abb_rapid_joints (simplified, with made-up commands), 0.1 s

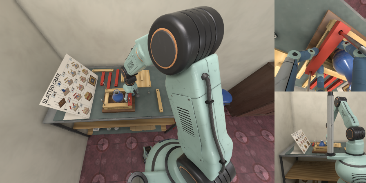R joints -29 32 110 -2 33 -60, 412 236 113, 1 3 -100, -1 100 3, 58, tips 0 -13 145, 42 26 147, -42 25 147. Torso joints 319. Base. Camera 38 207 737, 54 -3 -84, -5 -100 0
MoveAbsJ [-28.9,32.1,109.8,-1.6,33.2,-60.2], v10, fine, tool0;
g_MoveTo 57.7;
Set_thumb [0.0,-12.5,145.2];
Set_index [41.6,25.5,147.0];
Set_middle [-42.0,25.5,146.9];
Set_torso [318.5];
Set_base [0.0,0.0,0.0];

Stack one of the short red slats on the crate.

MoveAbsJ [-28.9,32.6,109.9,-1.6,32.5,-60.2], v50, fine, tool0;
g_MoveTo 42.3;
Set_thumb [0.0,-7.4,142.8];
Set_index [41.2,21.7,146.9];
Set_middle [-41.6,21.6,146.8];
Set_base [0.0,-0.1,0.0];
